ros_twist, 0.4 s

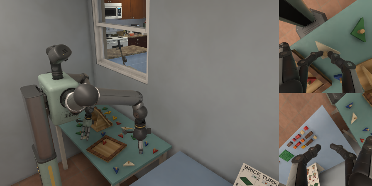R 298 -542 345, 0 -1 -100, 50 87 -1, 24, tips 0 -21 145, 23 103 129, 0 20 147, -23 103 129. L 242 150 72, -20 3 -98, 52 85 -8, 10, tips 0 14 145, 23 -97 134, 0 -13 147, -23 -95 135. Base. Camera -247 -1268 1091, 54 73 -41, 80 -59 1

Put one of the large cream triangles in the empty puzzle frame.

right_twist: {linear: {x: 0.001, y: -0.002, z: -0.001}, angular: {x: 0.00, y: 0.00, z: 0.00}}
right_gripper: {position: 0.024}
right_thumb: {thumb_x: 0.000, thumb_y: 0.000, thumb_z: 0.000}
right_index: {index_x: 0.000, index_y: 0.000, index_z: 0.000}
right_middle: {middle_x: 0.000, middle_y: 0.000, middle_z: 0.000}
right_ring: {ring_x: 0.000, ring_y: 0.000, ring_z: 0.000}
left_twist: {linear: {x: 0.094, y: -0.206, z: 0.033}, angular: {x: 0.01, y: 0.00, z: -0.54}}
left_gripper: {position: 0.000}
left_thumb: {thumb_x: 0.000, thumb_y: 0.000, thumb_z: 0.000}
left_index: {index_x: 0.000, index_y: 0.000, index_z: 0.000}
left_middle: {middle_x: 0.000, middle_y: 0.000, middle_z: 0.000}
left_ring: {ring_x: 0.000, ring_y: 0.000, ring_z: 0.000}
cmd_vel: {linear: {x: 0.000, y: 0.000}, angular: {z: 0.000}}
